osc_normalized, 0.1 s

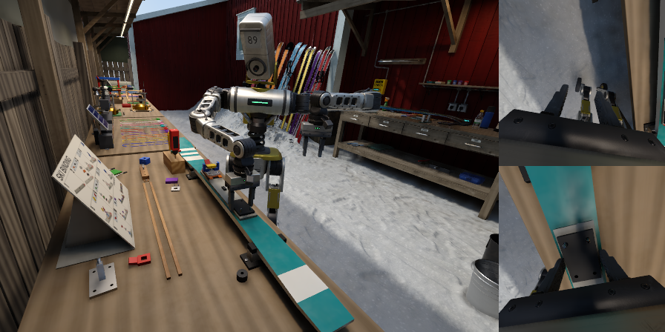R 553 -41 83, -1 -1 -100, 51 -86 0, 65. L 370 222 234, 0 0 -100, 0 -100 0, 50. Base. Camera 1296 -3 515, -93 -2 -36, -5 100 6

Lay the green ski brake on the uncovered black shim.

[-0.011, -0.023, 0.043, 0.002, -0.001, -0.022, -0.30, 0.000, 0.000, 0.000, 0.000, 0.000, 0.000, 0.09, 0.000, 0.000, 0.000]
